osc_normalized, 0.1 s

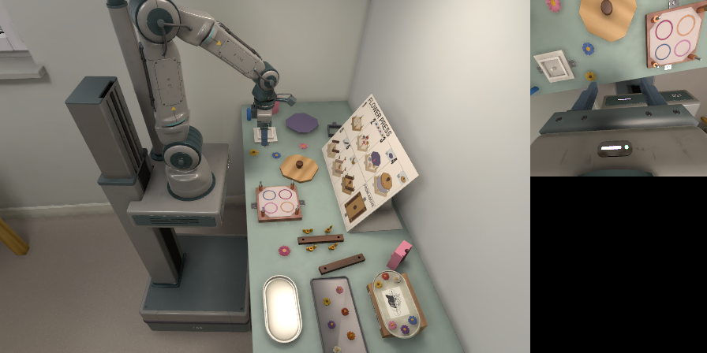R 311 142 188, 0 0 -100, 0 -100 0, 76. Base. Camera 320 -739 891, -1 69 -72, 100 1 1

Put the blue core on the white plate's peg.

[-0.005, 0.154, -0.023, -0.006, 0.000, 0.000, -0.28, 0.000, 0.000, 0.000]
